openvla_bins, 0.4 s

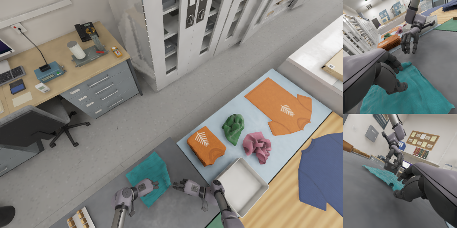R 49 482 866, -65 22 73, -70 -55 -46, 32, tips 17 38 125, 24 85 126, 5 85 125, -11 40 66, -27 37 59. L -116 472 830, 26 47 85, -82 57 -7, 36, tips 15 -22 125, 23 -72 125, 5 -72 126, -11 -40 66, -27 -38 59. Base. Camera 1819, 0 -41 -91

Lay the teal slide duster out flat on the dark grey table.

122 127 128 128 124 120 88 128 128 128 128 128 128 128 128 128 128 128 128 128 128 128 128 128 128 128 128 128 95 128 128 128 128 128 128 128 128 128 128 128 128 128 128 128 128 127 118
